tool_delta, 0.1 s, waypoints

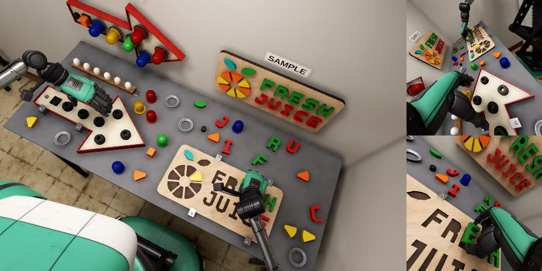R 208 916 218, 0 100 2, 43 -2 90, 32, tips 15 14 124, 15 78 125, 7 45 63, -10 42 56, -22 42 51. L -332 813 454, 1 100 1, -96 1 27, 96, tips 15 12 123, 21 -106 124, 4 -106 125, -13 -107 122, -28 -104 102. Base. Camera 960, 6 91 41, 100 -7 0

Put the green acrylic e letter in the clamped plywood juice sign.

R497493501501500500485t501521497i502480496m500500500r501502499l501500500 L499499499499500499500 B500500500
